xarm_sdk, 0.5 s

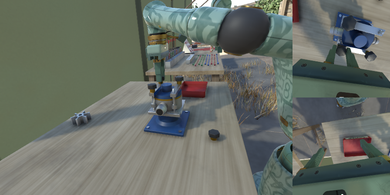R 400 -243 214, 0 0 -100, 0 100 0, 110. L 643 126 164, 0 1 -100, 8 100 1, 29. Base. Camera 517 686 309, 30 -88 -36, -95 -29 -11
right.set_servo_cartesian([399.6, -243.4, 213.5, -180.0, -0.2, -180.0])
right.set_gripper_position(850)
left.set_servo_cartesian([643.1, 125.6, 164.5, 179.3, -0.2, 175.1])
left.set_gripper_position(225)
base.move(0.0, 0.0, 0.0)

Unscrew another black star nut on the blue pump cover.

right.set_servo_cartesian([398.9, -243.7, 213.6, -180.0, -0.1, -180.0])
left.set_servo_cartesian([643.1, 124.6, 162.7, 180.4, -0.1, 170.2])
left.set_gripper_position(318)
